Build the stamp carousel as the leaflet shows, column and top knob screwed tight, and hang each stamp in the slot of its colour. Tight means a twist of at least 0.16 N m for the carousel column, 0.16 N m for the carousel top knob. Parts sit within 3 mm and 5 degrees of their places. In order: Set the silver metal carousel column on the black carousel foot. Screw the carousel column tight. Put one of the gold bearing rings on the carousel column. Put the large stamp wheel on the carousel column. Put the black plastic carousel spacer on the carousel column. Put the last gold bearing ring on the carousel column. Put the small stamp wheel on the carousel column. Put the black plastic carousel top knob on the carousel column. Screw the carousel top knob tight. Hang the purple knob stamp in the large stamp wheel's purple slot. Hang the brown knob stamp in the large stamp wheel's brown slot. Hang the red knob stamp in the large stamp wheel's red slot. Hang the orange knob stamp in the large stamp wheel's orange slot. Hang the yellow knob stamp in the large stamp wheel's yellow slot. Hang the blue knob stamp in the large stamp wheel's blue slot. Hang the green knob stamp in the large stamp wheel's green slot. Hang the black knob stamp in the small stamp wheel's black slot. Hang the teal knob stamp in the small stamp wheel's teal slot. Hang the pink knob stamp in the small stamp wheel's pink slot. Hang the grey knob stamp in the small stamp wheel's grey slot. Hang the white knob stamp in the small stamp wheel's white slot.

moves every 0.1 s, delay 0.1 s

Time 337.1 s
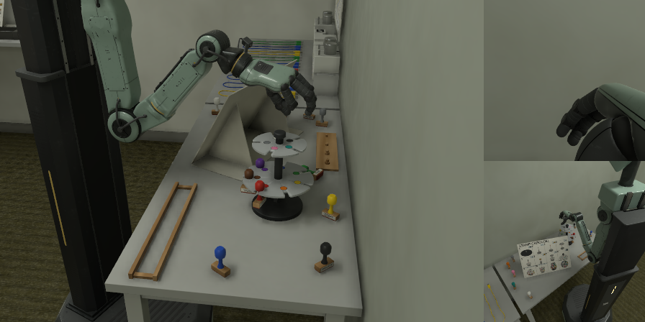C528 R533611533549587508571466438054t519520648i531593650m509593650r487548579e418632556

R513504542500502503500
R514504544501503503500
R515504548501503503500
R516505551500503504500
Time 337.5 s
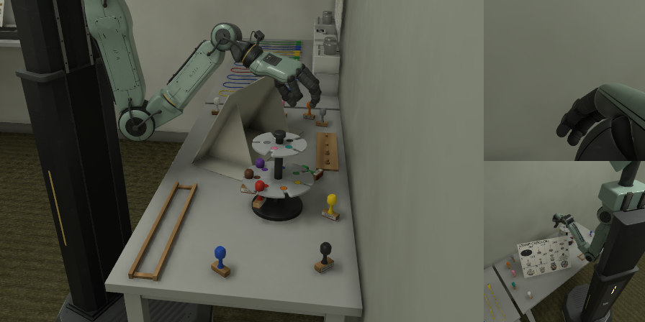C528 R538613551546589506569469435054t519520648i531593650m509593650r487548579e425631559

R517505555501504504500
R518505559501504504500
R519506561501504504500
R519506560501504505500
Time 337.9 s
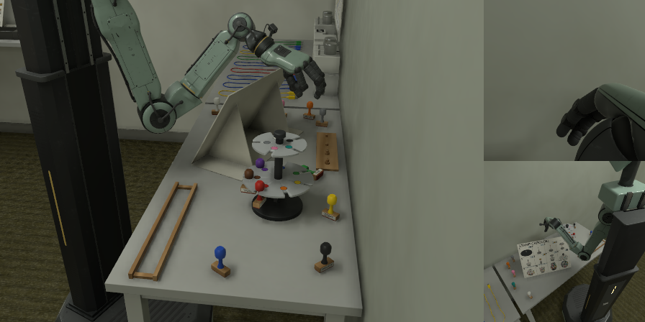C528 R545616575541591503566473430054t519520648i531593650m509593650r487548579e437628567

R519505560501504505500
R519505560501504504500
R519505561502504504500
R518505560502504504500
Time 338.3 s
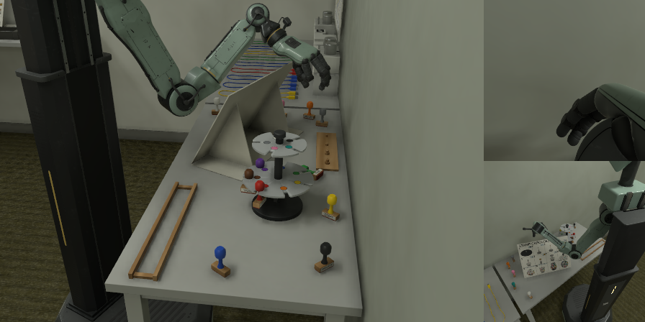C528 R553618602536593501562477425054t519520648i531593650m509593650r487548579e451621583

R517504557501504504500
R516504553501503504500
R515504549502503503500
R514504545502503503500
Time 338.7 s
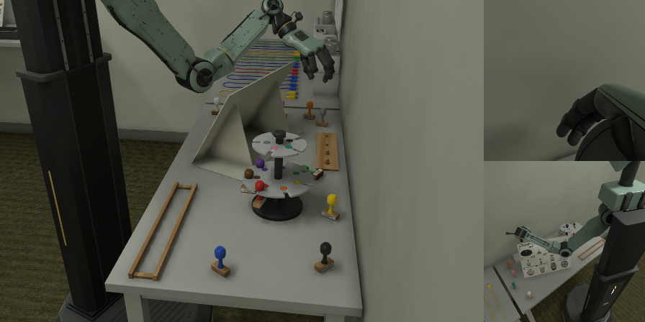C528 R560621628530596500558482421054t519520648i531593650m509593650r487548579e462609599

R513504542502502503500
R510509545504500502500
R506517551505497501500
R496528547507491500500
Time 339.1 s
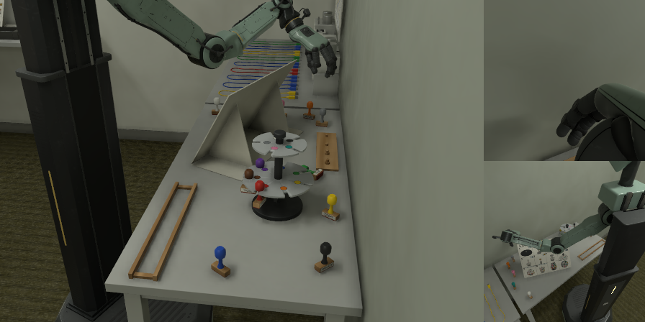C528 R565623645526597500556485418054t519520648i531593650m509593650r487548579e470594612

R485538540511484500500
R480544531512482499500
R481544523510484499500
R487539514507489499500
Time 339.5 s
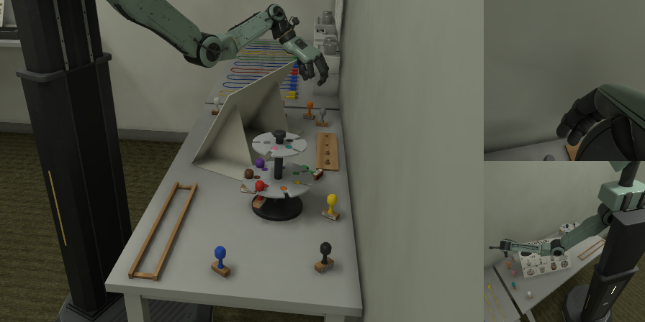C528 R560639668523596518570496429054t519520648i531593650m509593650r487548579e464598614

R495531507505494499500
R499520503
R501507500501499500500
hold
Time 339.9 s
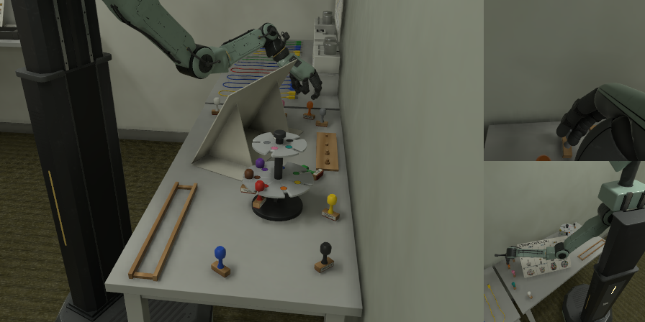C528 R557652672522594526577500437054t519520648i531593650m509593650r487548579e460604610

hold
R504514502m500499500
R508526505t500504500i500496500m500495500
R509526506t500507500i500493500m500492500
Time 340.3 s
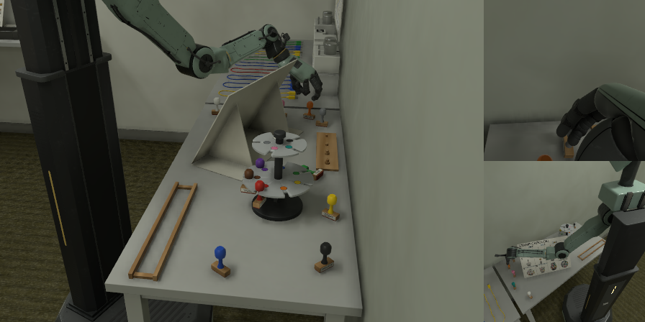C528 R558655673521594527578500437054t519520648i531593650m509593650r487548579e461603610

R507519505t500510500i500490500m500490500
R504511502t500510500i500489500m500490500
R502506500t500510500i500489500m500489500
Rt500509500i500489500m500489500
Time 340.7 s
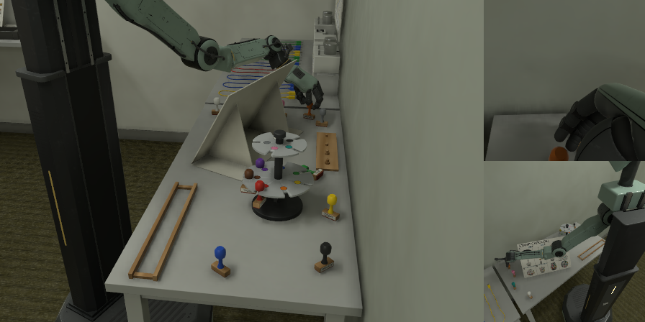C528 R561664675521594527578500437033t519529648i531582650m509582650r487548579e464598613

Rt500510500i500495500m500494500
R500500500t500503500i500495500m500496500
Rt500501499i499499499m499498498
Rt501504498i499497499m499496498r500501498
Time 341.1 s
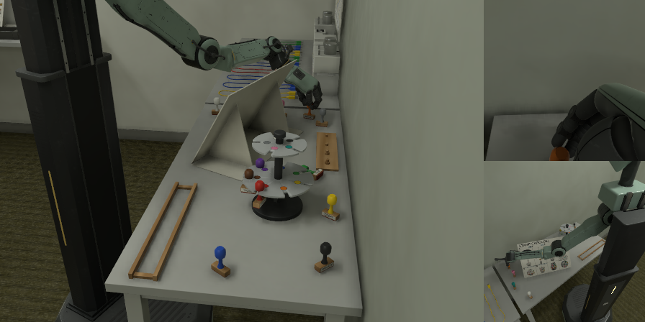C528 R561664675521594527578500437018t519536649i531574650m509574651r487548579e465598613

R500500500t501509497i499497498m499495497r500500496
R500497500m500496499
R500493500t501509498i499495499m500495499r500500497
R500484500r500500497
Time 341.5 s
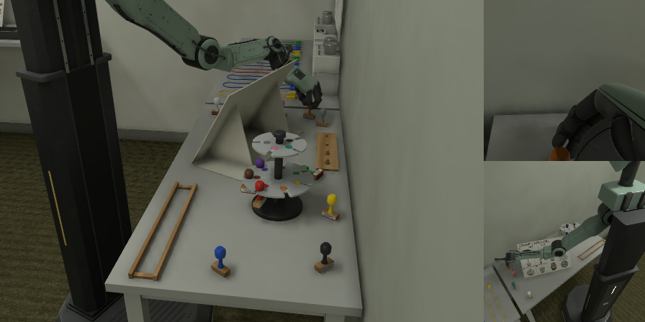C528 R561664675521594527578500437017t519537648i531574649m508572649r487548576e464598613

R500475500r500500497
R500470500m500496498r500500497
R500470500r500501497
R500481500
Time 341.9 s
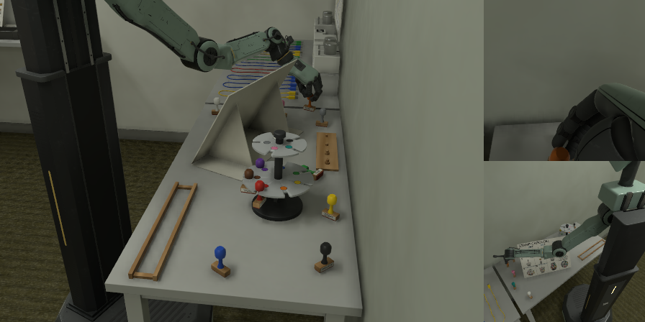C528 R561656675522594527578500437016t519536648i530573650m508572650r487548573e464599613

R500494499r500501497
hold
R500500500
R501498501501501500500t500509498r500502499
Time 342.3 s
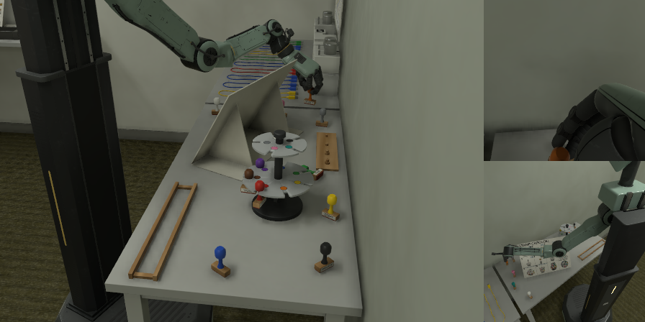C528 R561649675521594527578500437017t519536648i530573650m508572650r487550569e464599613

R510487505505506503500
R519475510509511506500
R525467512512514507500
R525466513514516507500
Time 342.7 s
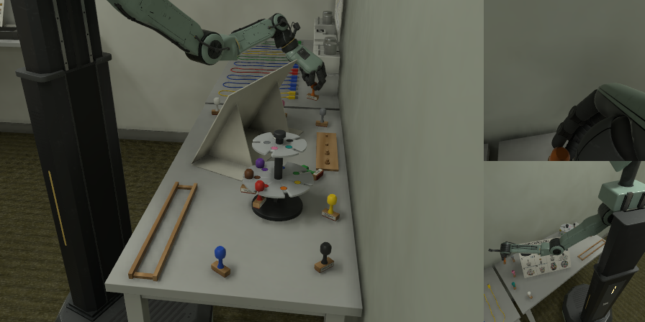C528 R565644678520593532572508431016t519537648i530573650m508572650r487552568e469592616

R524463509515517506500
R521460501516516505500
R516464491514513502500
R506477483508506500500
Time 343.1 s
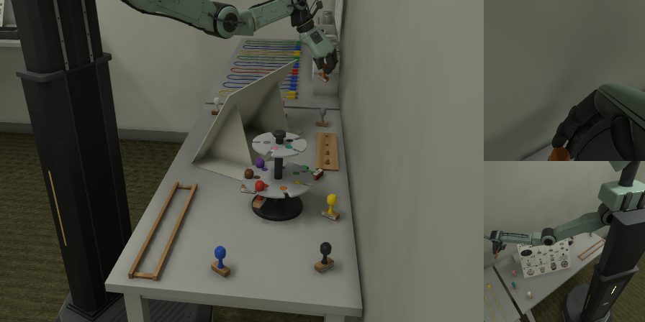C528 R576628682522585547551532420016t519537648i530573650m508572650r487552568e481574620

R497489479503501499500
R492494475500499498500
R489495471499497497500
R487496467499496496500
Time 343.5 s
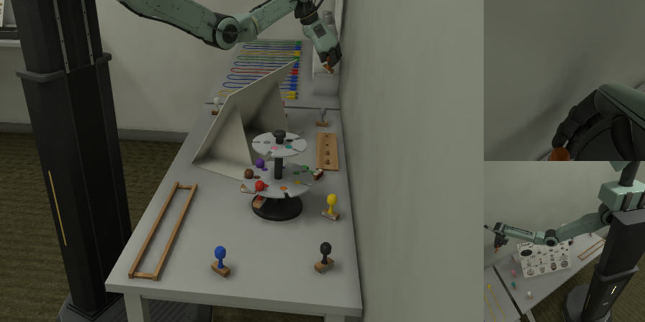C528 R576620673525581552547537420016t519537648i530573650m508572650r487552568e479584613

R485497463498495496500
R484497460498495496500
R483496457498495496500
R481495453498494496500
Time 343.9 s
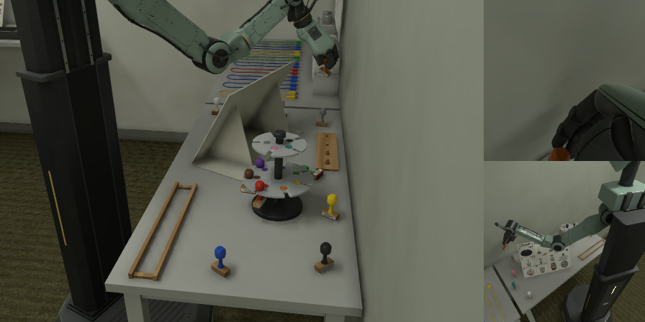C528 R570618658527581553554533422016t519537648i530573650m508572650r487552568e472599603

R480495449498494495500
R479495445498493494500
R478494443498493494500
R477494442498493494500
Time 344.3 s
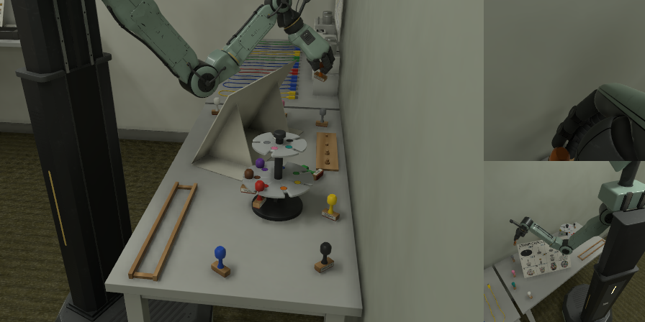C528 R562615636529579553563526427016t519537648i530573650m508572650r487552568e463613589

R476494441498493494500
R476495441498493494500
R477494440499493494500
R477494440499493494500
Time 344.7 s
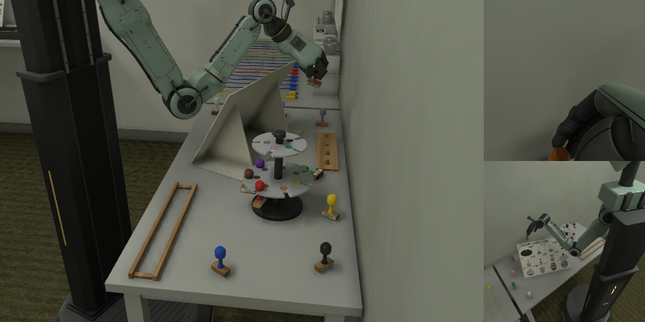C528 R553612610531578555572518433016t519537648i530573650m508572650r487552568e451623573

R478494442499493494500
R479495446500493495500
R480495450500494495500
R482495453500495495500
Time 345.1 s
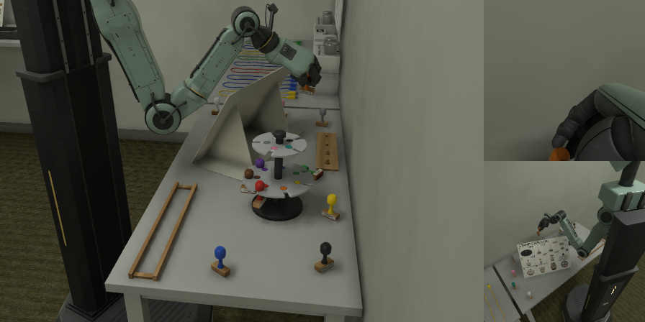C528 R543609585532575558580511442016t519537648i530573650m508572650r487552568e440628560

R483495455500495495500
R483495455501495496500
R483495456501495496500
R484495456501495496500
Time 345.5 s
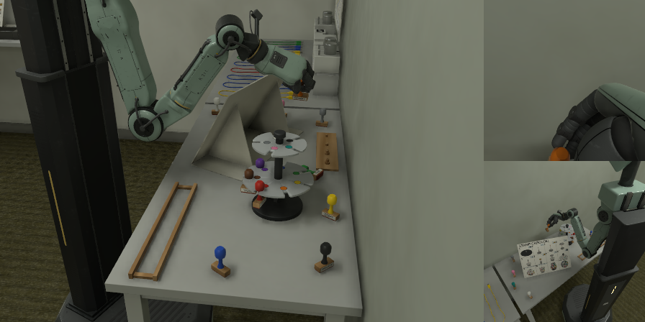C528 R535607564532572562586505449016t519537648i530573650m508572650r487552568e432630554

R484495457501495496500
R484496457501495496500
R484496457501495496500
R483495456501495495500
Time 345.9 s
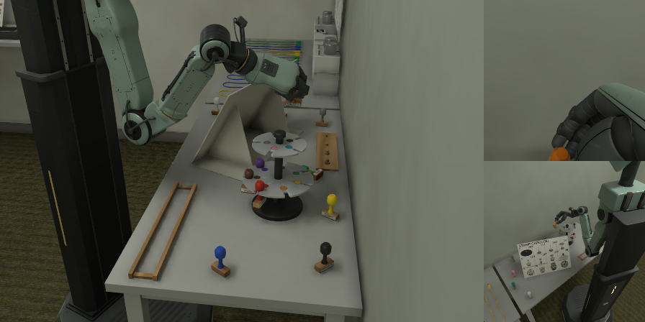C528 R528604545532569565590500456016t519537648i530573650m508572650r487552568e430630548

R482495453501495495500
R482495450502494496500
R481494446502494496500
R479494442503494495500
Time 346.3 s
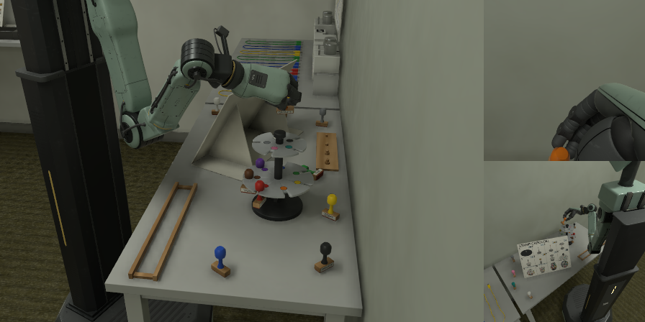C528 R521602524532564570593494463016t519537648i530573650m508572650r487552568e430628539

R478494441503493495500
R479495441502492495500
R482499441501491496500
R489510449497490499500
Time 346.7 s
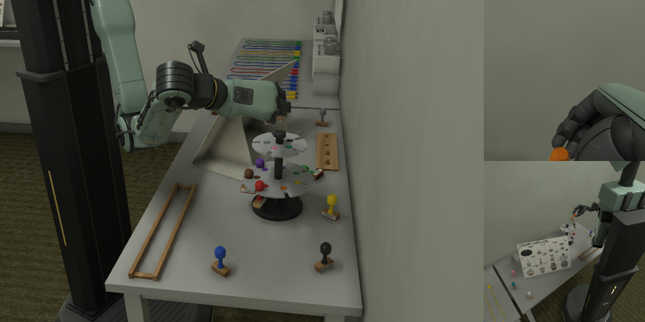C528 R511599499530559575595487473016t519537648i530573650m508572650r487552568e432623522

R504530467490488503500
R518546487484487506500
R526552502480488507500
R529554510479489506500
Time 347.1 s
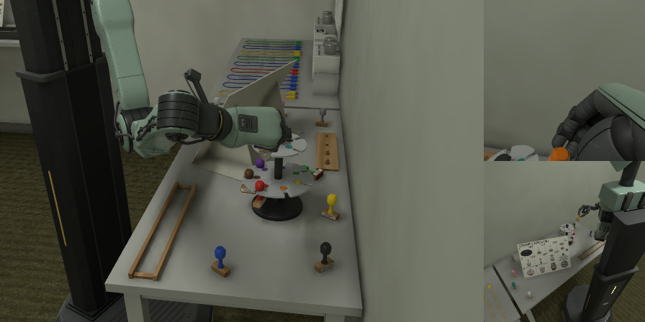C528 R511611483515568572599487492016t519537648i530573650m508572650r487552568e437616510

R529554512478489505500
R527553512479489504500
R524550512481490503500
R519543514484492502500
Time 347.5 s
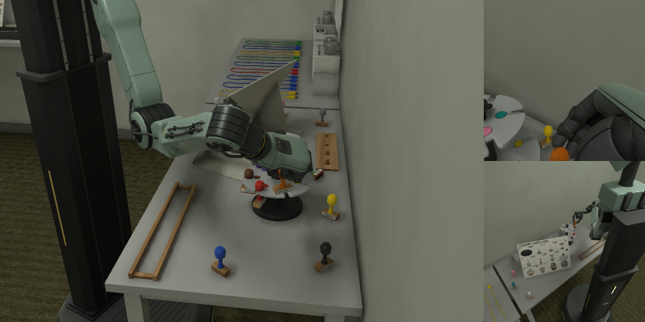C528 R522635486498587549599495512016t519537648i530573650m508572650r487552568e445616515

R511532515489496501500
R504520512494499500500
R501508506497500500500
R500501502
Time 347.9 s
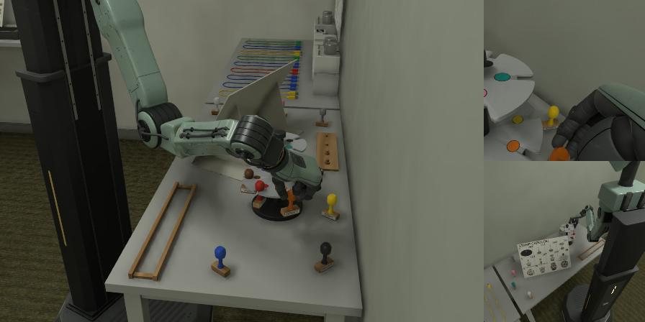C528 R527650491493594535598500521016t519537648i530573650m508572650r487552568e446619521

hold
hold
R498501509
R496502517500501500500m500497499r499500499
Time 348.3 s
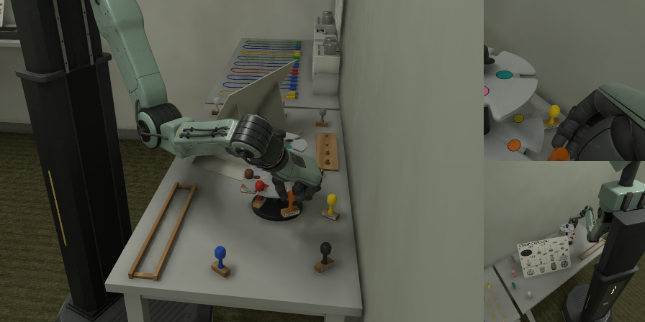C528 R527651491493594534598500521016t519537648i530573650m508572650r487552568e446619522

R496502518
R497501515
R498501512
R498501511
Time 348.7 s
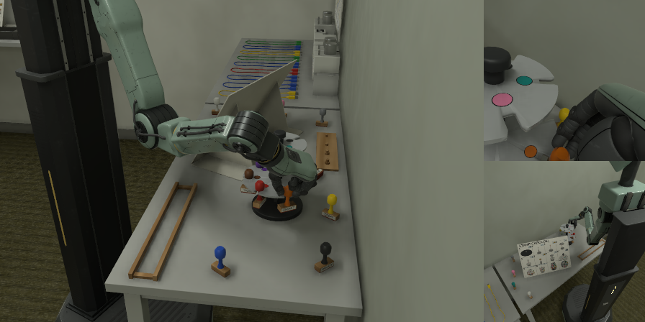C528 R526651498493594533598500520016t519537648i530573650m508572650r486552567e443622527

R498500509
R498501506500501500500
R494501503500507500500
R489501500500515500500
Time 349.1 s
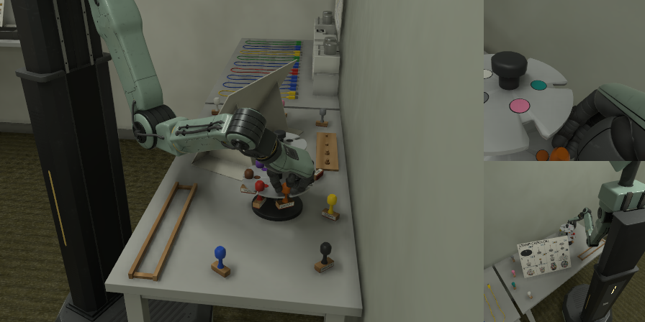C528 R525652502494594533598500519016t519537648i530573650m508572650r486552567e441624530

R483501500501521500500
R481501502501524500500
R480501504500526500500
R480501506500527501500
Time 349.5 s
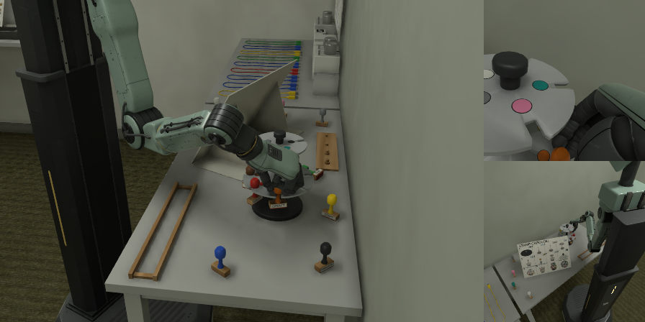C528 R519652502504594534599500490016t518537648i530573650m508572650r486552567e430629539

R481501508500527501500
R483501509500525500500
R485501509500522500500
R489501508500518501500
